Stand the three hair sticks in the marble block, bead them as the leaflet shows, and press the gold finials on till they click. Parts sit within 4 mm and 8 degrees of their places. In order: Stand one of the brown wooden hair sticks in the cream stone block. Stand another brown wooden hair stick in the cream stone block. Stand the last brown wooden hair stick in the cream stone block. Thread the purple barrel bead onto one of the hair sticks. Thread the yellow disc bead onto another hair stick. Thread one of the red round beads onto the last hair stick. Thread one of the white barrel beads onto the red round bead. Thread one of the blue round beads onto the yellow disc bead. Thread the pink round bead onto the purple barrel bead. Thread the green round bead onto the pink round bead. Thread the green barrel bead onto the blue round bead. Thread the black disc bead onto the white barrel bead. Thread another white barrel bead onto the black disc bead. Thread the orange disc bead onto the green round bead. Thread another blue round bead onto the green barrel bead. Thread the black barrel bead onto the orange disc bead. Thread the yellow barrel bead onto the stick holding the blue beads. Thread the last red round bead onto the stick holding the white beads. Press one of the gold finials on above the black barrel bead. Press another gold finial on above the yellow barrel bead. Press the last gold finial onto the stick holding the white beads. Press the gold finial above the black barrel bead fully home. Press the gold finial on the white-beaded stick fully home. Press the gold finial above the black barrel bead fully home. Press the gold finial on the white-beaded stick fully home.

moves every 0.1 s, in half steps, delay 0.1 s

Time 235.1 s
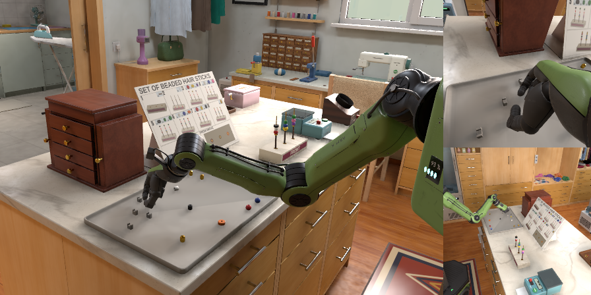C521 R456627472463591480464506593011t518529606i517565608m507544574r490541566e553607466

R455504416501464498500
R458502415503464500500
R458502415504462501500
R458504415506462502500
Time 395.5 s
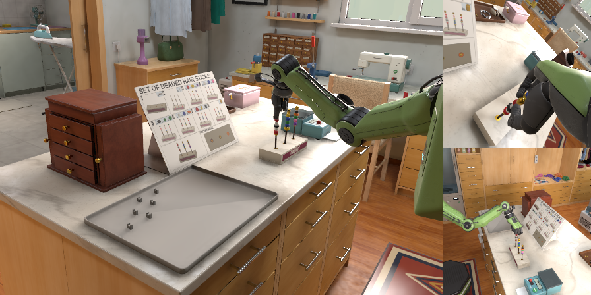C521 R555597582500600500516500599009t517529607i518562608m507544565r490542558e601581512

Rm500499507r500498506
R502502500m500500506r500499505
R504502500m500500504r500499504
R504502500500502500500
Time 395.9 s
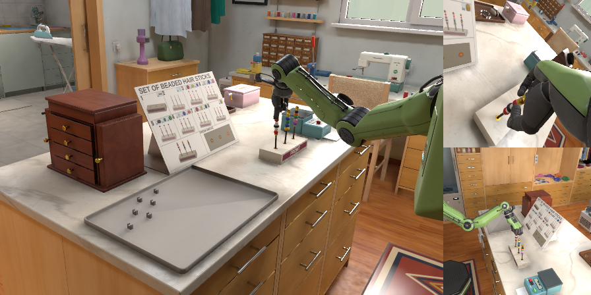C521 R555597582500600500516500599010t517529606i517565608m507543573r490540564e601581512

Rm500500502
hold
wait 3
R502500500
hold
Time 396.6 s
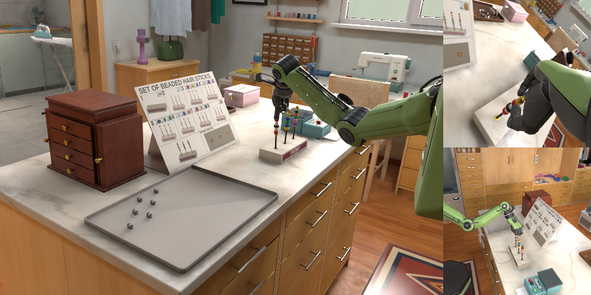C521 R556597582500600500517500599010t517529606i517565608m507543574r490540566e601581512

hold
hold
R502502498
R504502498500502500500
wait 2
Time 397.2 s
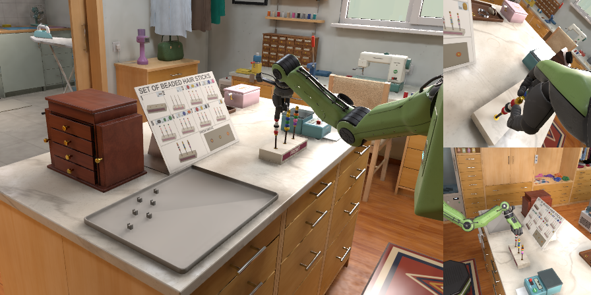C521 R556597582500600500518500598010t517529606i517565608m507543574r490540566e602581512

hold
Rt500505501i501494500
hold
Rt500504500i501494499
Ri500494500
Rt500498499i500499499
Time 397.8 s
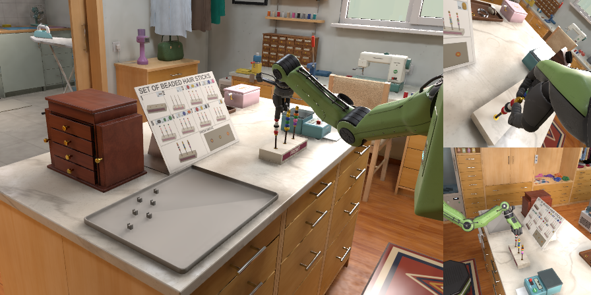C521 R556597582500600500518500598003t517534607i518559608m507543574r490540566e602581512

Rt500500498i500498498m500500499r500501499
Rt501502498i501498498m500500497r500500497
hold
R502502500t500503499i500497499m500500497r500500497
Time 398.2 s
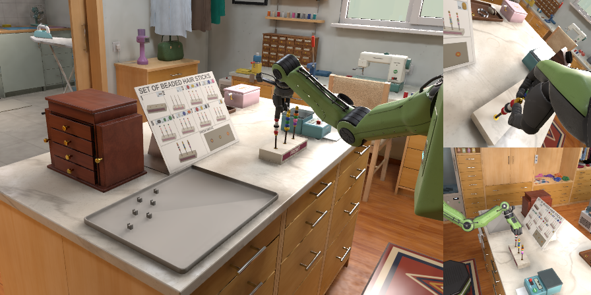C521 R556597582500600500518500598002t518533605i519558607m507543572r490540564e602581512

R506502500500502500500i500496499m500500497r500500497
R508504500500504500500m500500497r500500497
R510504500500506500500m500500497r500500497
R508504500t500502499m500500497r500501498
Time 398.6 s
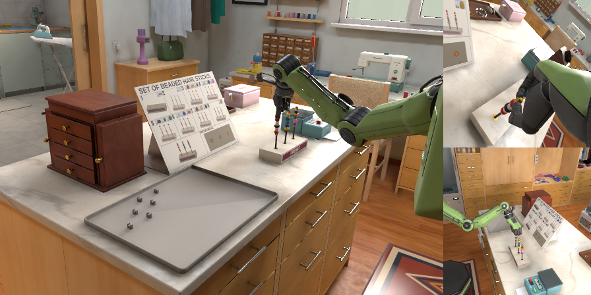C521 R557597582500600500520500598001t518534606i518557608m507544569r490540560e602581512

hold
Ri501496498m500500497r500501499
hold
R502502500m500501498r499501499
R504502500500502500500
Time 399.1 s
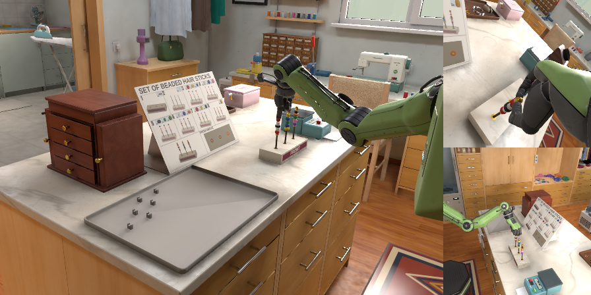C521 R558597582500600500521500598001t518534606i519557608m507544565r490541558e603581512

R506502502500504500500
R506502502
R504502500
hold
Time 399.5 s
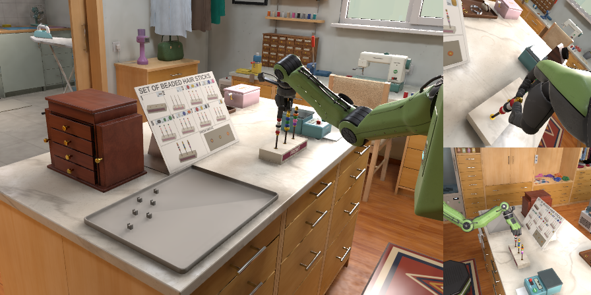C521 R559597582500600500523500597001t518534606i519557608m507544564r489542557e603581512

hold
Rt500501500i500497499
Ri500499500
Rt500499500i500501500
Rt500498500i500502499
Ri500501499
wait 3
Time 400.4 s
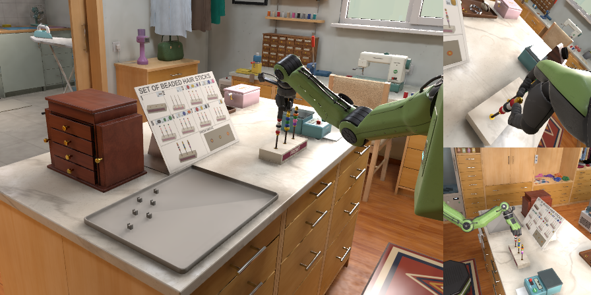C521 R559597582500600500523500597005t518532606i518559607m507544564r489542557e603581512

Rt500497500i500504500
hold
Rt500498500i499504500m500499504r500499503
Rm500500506r500499505
R500494500m500500506r501499506
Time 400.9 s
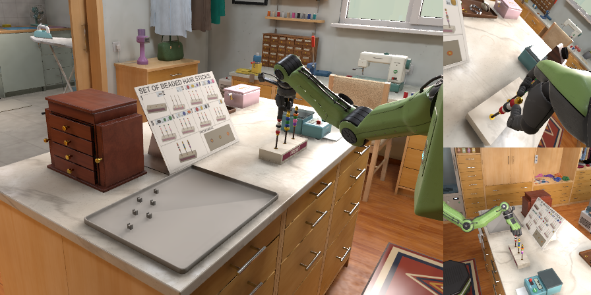C521 R559597582500600500523500597009t518529606i518564607m507544567r489541560e603581512

R502478500500498500500i500501500m500500506r501499505
R510462500500498498500
R522452502500496494500r500500502
R542454509498496488500m499500501
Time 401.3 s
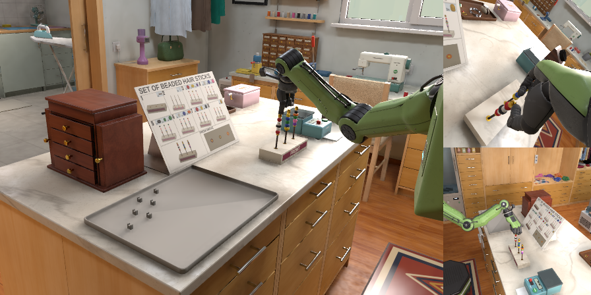C521 R561590583502600500521500598010t518529606i518565607m507544573r490540565e603578514

R566458513496496482500
R578466516494498480500m500500501
R576468514496500482500
R564474509496500484500
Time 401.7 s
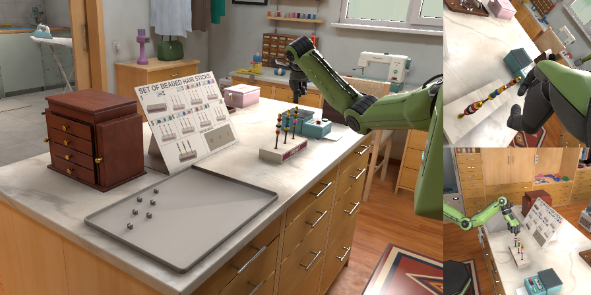C521 R576582586515599497519500598010t518529606i518565607m506544574r490541566e609572517

R548482505496500488500
R528492503498500492500
R512498500
R504502498
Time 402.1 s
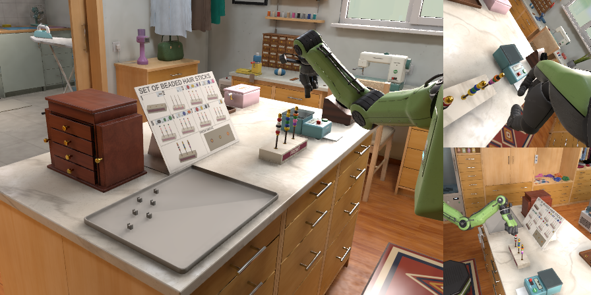C521 R582579587520598496519500598010t518529606i518565607m507544574r490541566e612570519

hold
hold
R500510514500502504500
R499516534500504508500
R499526554502504512500
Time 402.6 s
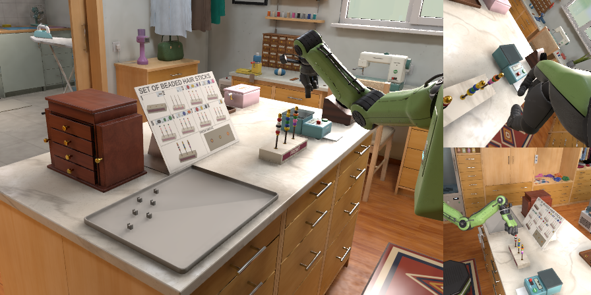C521 R582580589519598496520500598010t518529606i518565607m507544574r490541566e611569519

R501530566504506516500
R501534570506506520500
R501532566508506520500
R499530550508504516500
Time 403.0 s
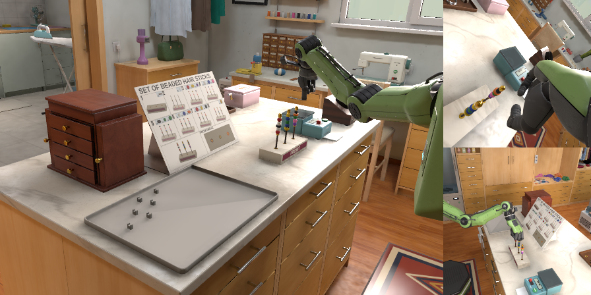C521 R582586603507600497524501597010t518529606i518565607m507544574r490541566e608564520

R499524532506504510500
R500516514504502506500
hold
R500502500
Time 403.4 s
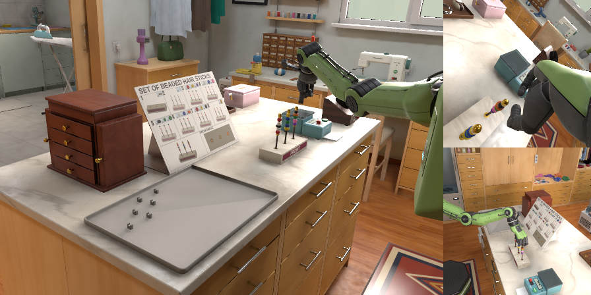C521 R581590609500600499526501597010t518529606i518565607m507544574r490541566e607562520

hold
R500504500
R490516502500496500500
R482528502500494500500
R484534502
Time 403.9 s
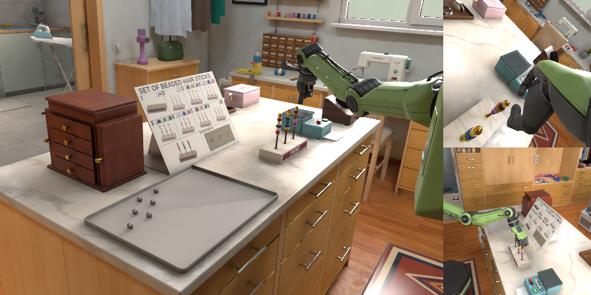C521 R580592609500600500524500597010t518529606i518565607m507544574r490541566e606562520

R492532500
R498520500
R500508500
hold
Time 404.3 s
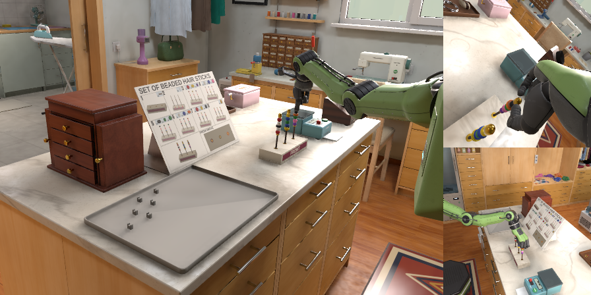C521 R579597609500600500523500597010t518529606i518565607m507544574r490541566e605564519

hold
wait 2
Rt500505500i500495500
hold
hold
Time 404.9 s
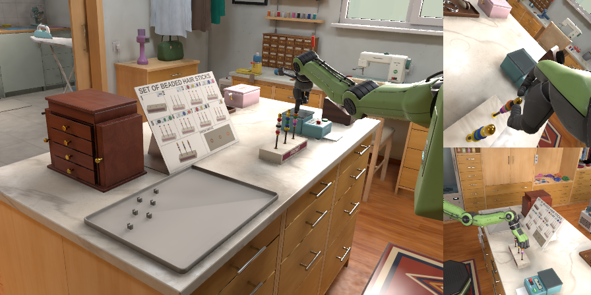C521 R578597609500600500523500597005t518533606i518561608m507544574r490541566e605563519

Ri501495500
hold
Rt500497500i500499500
Rt500500499i500499499m500500499r500500499
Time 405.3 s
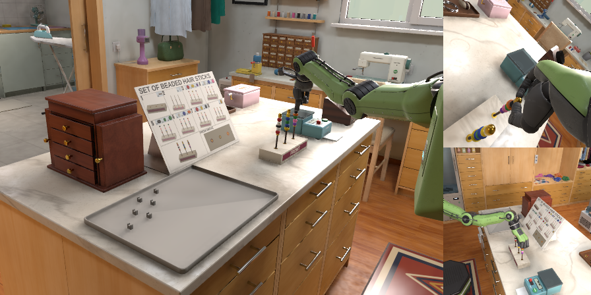C521 R578597609500600500523500597003t518533606i519558608m507544574r490541566e605563519

Rt500502498i500498498m500500497r500500497
Rt500504499i500496498
Rm500500497r500500497
Rm500500497r500500497
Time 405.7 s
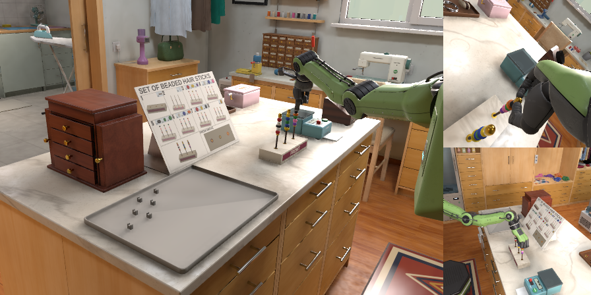C521 R579597609500600500523500597002t517534606i518558607m507544571r490541563e605563519

Rt501503499i501496499m500500497
Rm500500497r500500497
R498502500500498500500m500500497
R492504502500494500500
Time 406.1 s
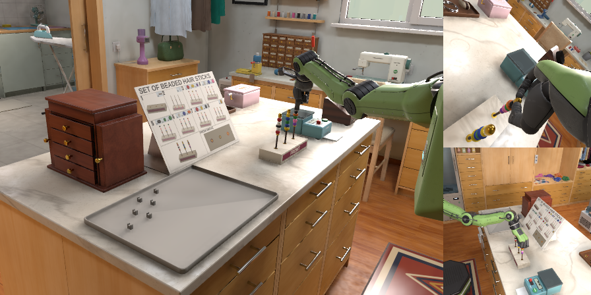C521 R578597609500600500523500597002t518534606i519557608m507544567r490541559e605563519

R488504502500492500500t500504499m500500497r500501499
R488504502500492500500
R492504502500494500500
Rm500501500r500501499
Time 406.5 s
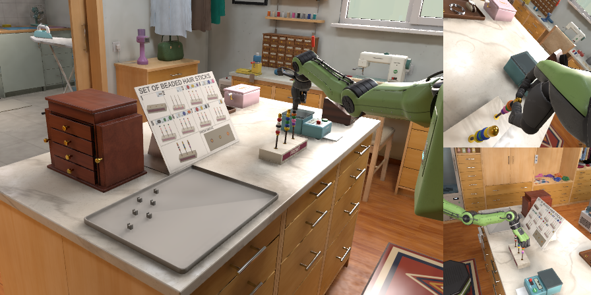C521 R576597610500600500518500598001t518534606i519557608m507544564r490542558e603562519

R498504500
R498504500
hold
Rt500502499i500498499
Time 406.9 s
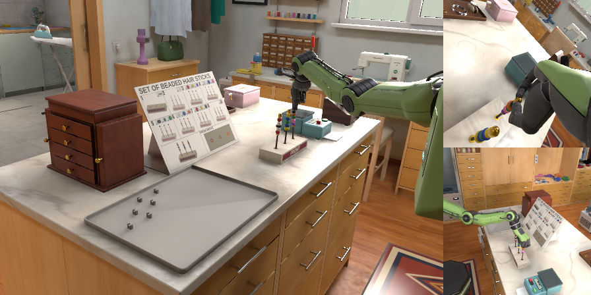C521 R576597610500600500517500599002t518534606i519557608m507545565r490542557e603562519

Rt501500500i500499500
Rt500498500i500502500
Rt500496501i500503500
Rt500496501i500504500
Rt500496500i499505500m500499502r500499502
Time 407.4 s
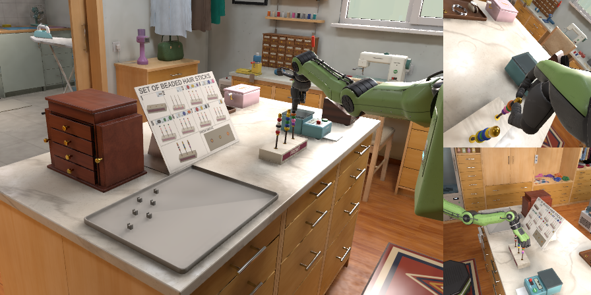C521 R576597610500600500517500599006t518531607i519560608m507545565r490542557e603562519

Rt500499500m500499505r500499505
Rm500500506r500498506
Rm500500506r500499505
R504502500m500500504r500499504
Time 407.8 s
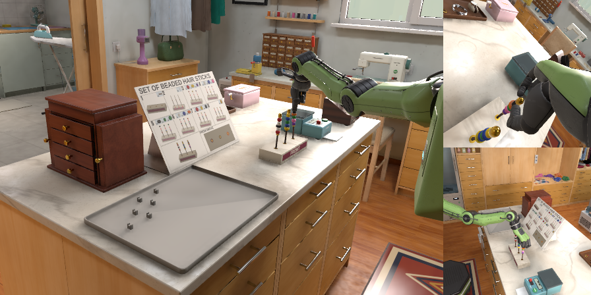C521 R576597610500600500517500599010t518529607i518564608m507544570r490541563e603562519

Rm500500503
hold
hold
R504502500500502500500
hold
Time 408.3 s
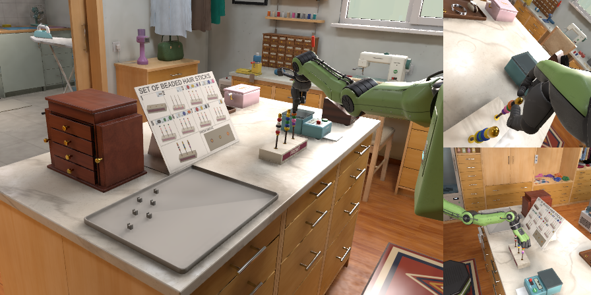C521 R576597610500600500517500598010t518529607i518564608m507544574r490540566e604562519

hold
hold
Rt500505500i501495500
R500500498
Ri501495500
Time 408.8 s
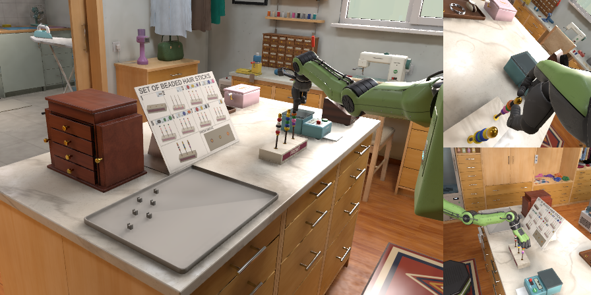C521 R577597610500600500518500598006t518532607i518562608m507544574r490540566e604562520

Ri500495500
Ri500497500
Rt500499498i500498498
Rt500502497i500497497m500500497r500500497
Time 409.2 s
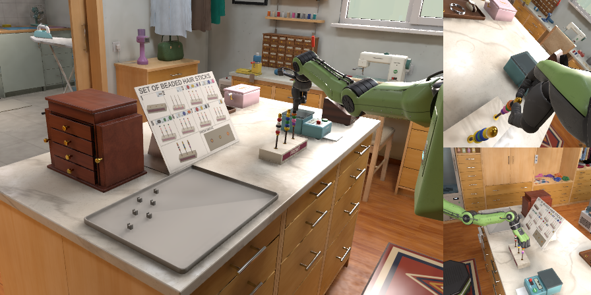C521 R577597610500600500518500598003t518533607i518558608m507544574r490540566e604562520

hold
R502502500t500504499i500496499m500500497r500500497
R506504500500502500500m500500497r500500497
R508504500m500500497
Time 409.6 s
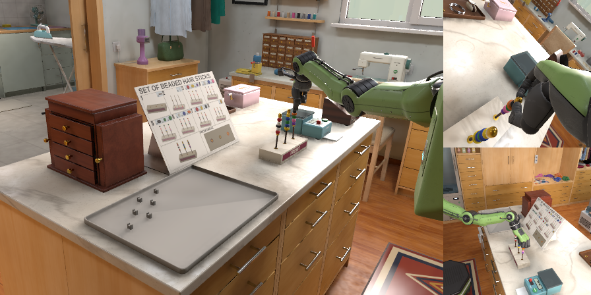C521 R577597610500600500519500598002t518534606i518557608m507544570r490540562e604562520

R510502500500504500500m500500497r500500497
R508502500m500500497r500501498
hold
Ri501496498m500500497r500501498
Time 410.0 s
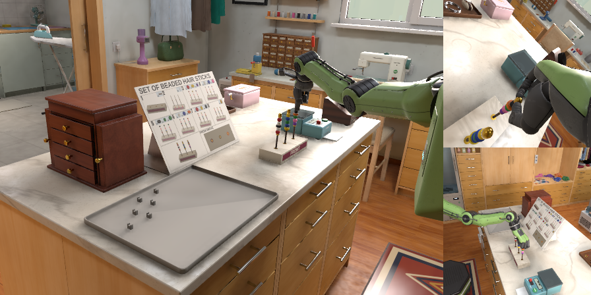C521 R579597611500600500520500598002t517534606i518557608m507544566r490541559e604562520

hold
hold
R504504500r500501499
R506504500500502500500
hold
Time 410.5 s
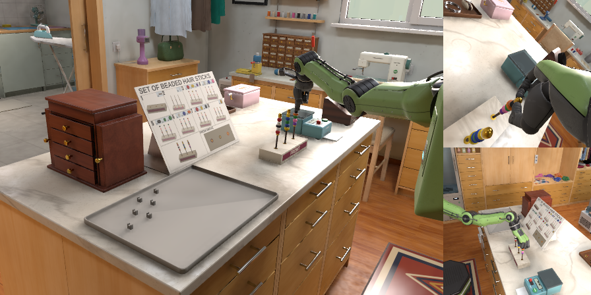C521 R579597611500600500520500598002t517534606i519557608m507544564r490542557e605562520

hold
hold
hold
R502502500
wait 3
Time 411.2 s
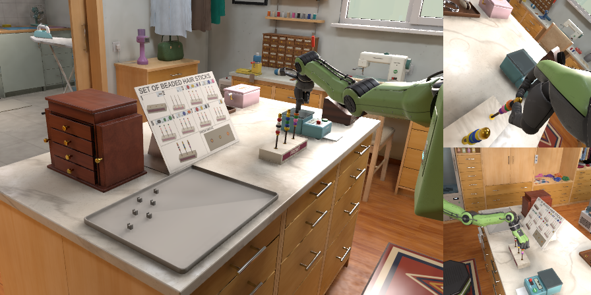C521 R580597611500600500521500598001t517534606i519557608m507544564r490542557e605562520

Rt500501499i500498499
Rt500500499i500499500
Rt500498500i500501500
Ri500502500
Rt500498500
hold
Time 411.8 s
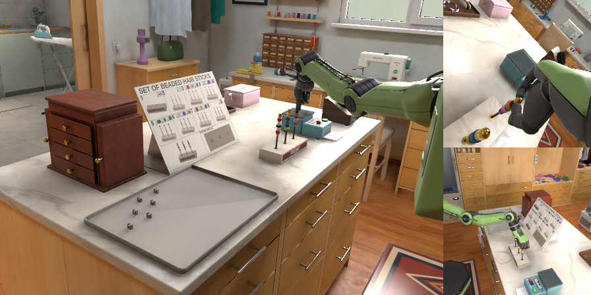C521 R580597611500600500521500598005t517532606i518559608m507544564r490542557e605562520

Ri500502500m500500501r500500501
Rt500501501m500499505r500499505
Rm500499507
Rm499500506r500499506
Rt500501500m499500505r500499505
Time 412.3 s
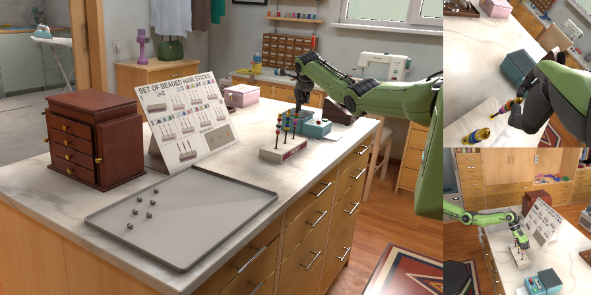C521 R580597611500600500521500598005t517532607i518561608m507543570r490541561e605562520

Rt500497500i499504500
Rm500500502
hold
hold
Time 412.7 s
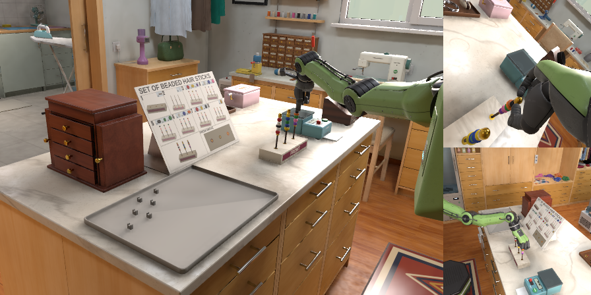C521 R580597611500600500521500598009t517530607i518564608m506543574r490540566e605562520

R500490500500498500500
R502472500500496500500
R500454492500492496500
R498448478500486488500
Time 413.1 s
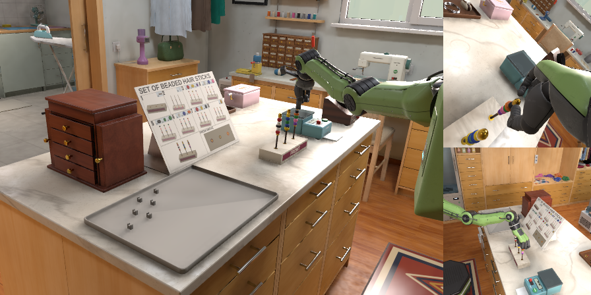C521 R580593611500600500519500598010t517529607i518565608m506543574r490540566e605560520

R497448462498480480500
R497454450496478476500
R499462452496480478500
R501472462496484484500
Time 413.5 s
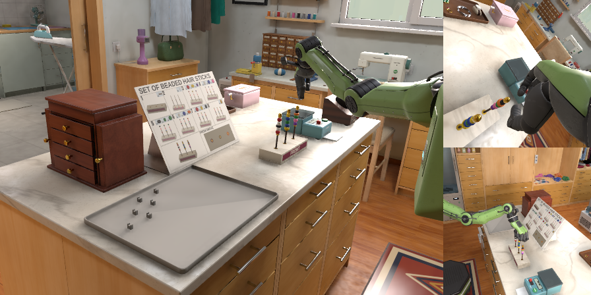C521 R580582603515599500506499600010t517529607i518565608m506543574r490540566e607564520

R501484474498490490500
hold
R502502496
R502502498498500500500
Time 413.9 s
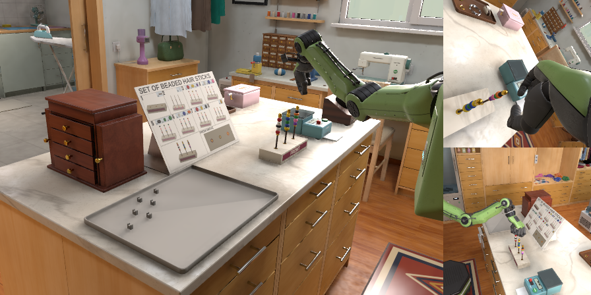C521 R580579599521598501499499600010t517529607i518565608m506543574r490540566e607565520

R502502498
hold
R502506504500502502500
R504512510502508506500
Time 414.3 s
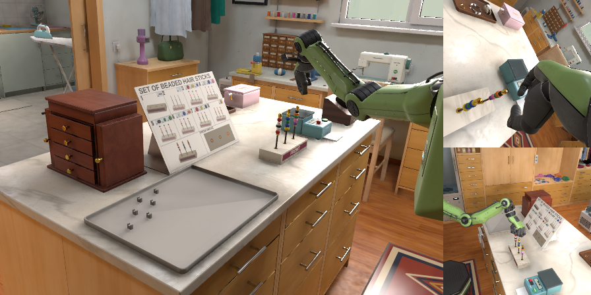C521 R580579599521598500500500600010t517529607i518565608m506543574r490540566e607564520

R508520520502514512500
R511530530502520516500
R513534536504522518500
R513534534504522520500
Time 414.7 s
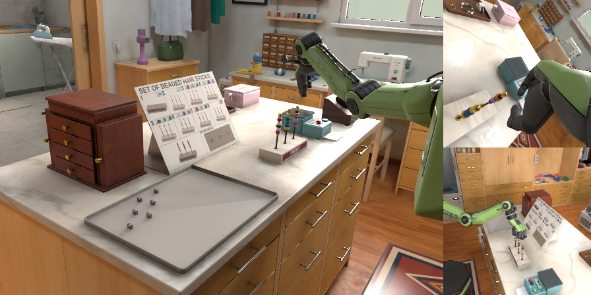C521 R581583604512599499511500599010t517529607i518565608m506543574r490540566e607562520

R509530528504520518500
R508526520504516512500
R504520510502510508500
hold
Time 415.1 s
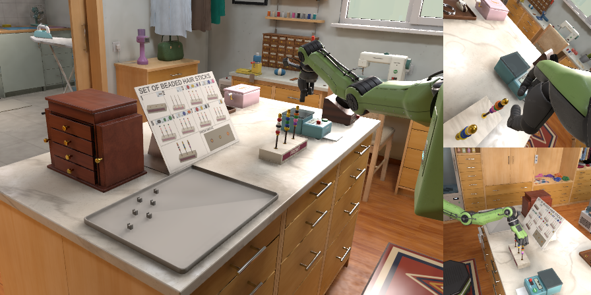C521 R583589610501600500524500597010t517529607i518565608m506543574r490540566e607561521

R500504500
hold
hold
R490514502500494500500
R482528504500492500500
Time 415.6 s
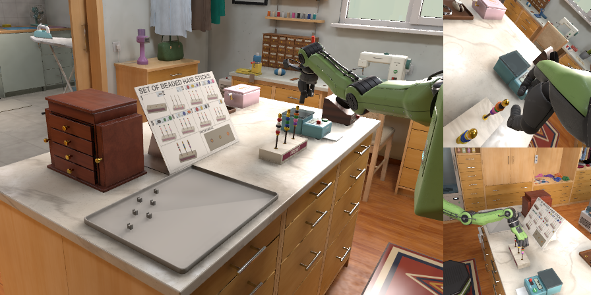C521 R583590610500600500524500597010t517529607i518565608m506543574r490540566e606560520

R482534502500494500500
R490532500
R496522500
hold
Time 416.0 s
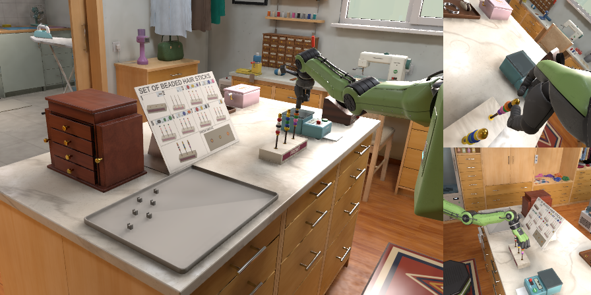C521 R579596611500600500521500598010t517529607i518565608m506543574r490540566e605562520

hold
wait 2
Rt500505500i500495500
hold
Ri501495500
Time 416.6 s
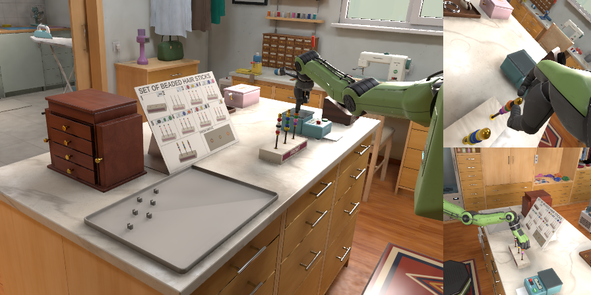C521 R579597611500600500521500598006t517531607i518563608m506543574r490540566e605562520

Ri501494500
hold
Rt500497499i500499499
Rt500501498i500498498m500500499r500500499
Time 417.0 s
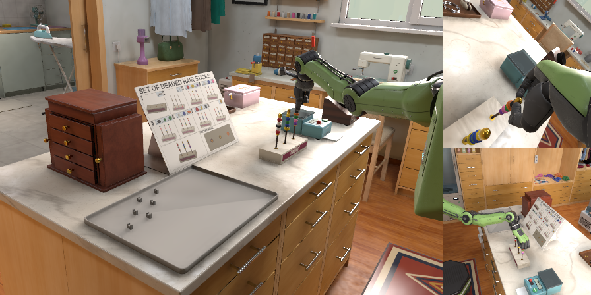C521 R579597611500600500521500598002t517533607i519558609m506543574r490540566e605562520

Rt500503498m500500497r500500497
Ri501496498
Rt501503499m500500497r500500497
Ri501496498m500500497r500500497
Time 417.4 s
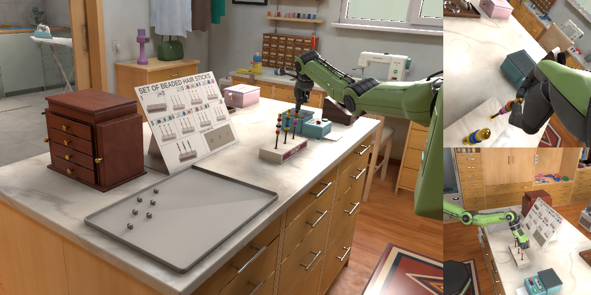C521 R579597611500600500521500598002t517534606i519557607m506543571r490540563e605562520

Rm500500497
Rt500503499m500500497r500500497
Rm500500497
R500502498
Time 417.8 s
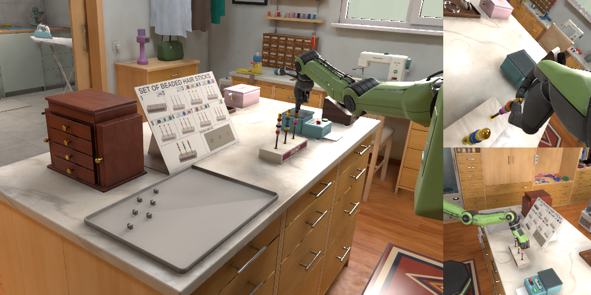C521 R579597611500600500521500598001t518534606i519557607m506543567r490540559e605562520

R496502498500498500500m500501498r500501499
R492502498500496500500
R488502496500496500500
R488502496500496500500r499501499
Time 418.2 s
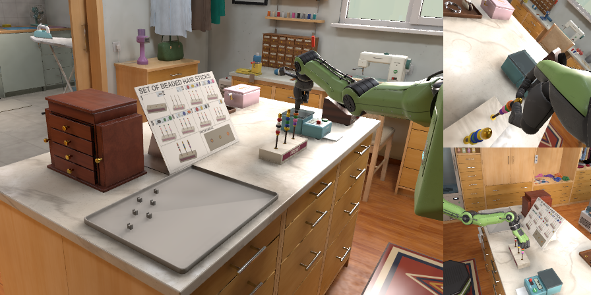C521 R578597611500600500519500598002t518534606i519557607m506544565r490541558e604562520

R488502496500496500500
R490502498
R494502498500498500500
hold
